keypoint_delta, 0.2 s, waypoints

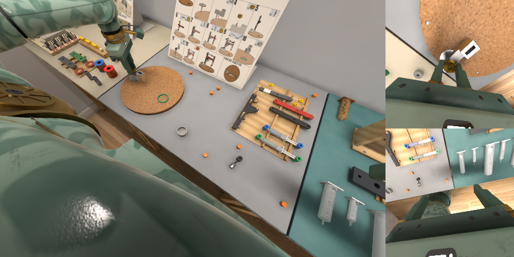R 307 181 -8, 0 100 0, 82 0 -57, 110. L -266 380 483, 0 100 1, -7 1 -100, 28. Base. Head 34 63. Camera 437, 0 89 45, 100 0 0

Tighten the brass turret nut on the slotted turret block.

R500500500 L499500500503499526498500470 B500500500 E499500
